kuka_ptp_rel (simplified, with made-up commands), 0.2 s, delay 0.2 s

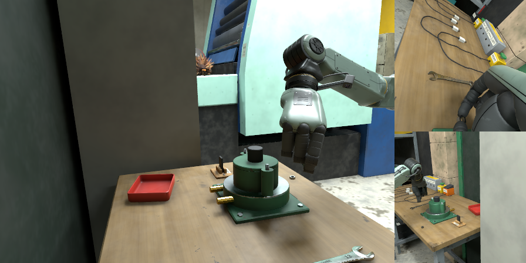R joints -7 18 97 28 -89 -51, 614 170 910, 6 -3 -100, 47 89 0, 1, tips 21 42 128, 25 69 130, 8 54 76, -14 52 67. Torso joints 693. Camera 896 643 1110, -14 -97 -21, -99 15 -5

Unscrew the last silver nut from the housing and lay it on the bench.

PTP_REL {A1 -0.08, A2 -1.76, A3 -2.86, A4 1.30, A5 2.65, A6 -3.15}
GRIP(0.5)
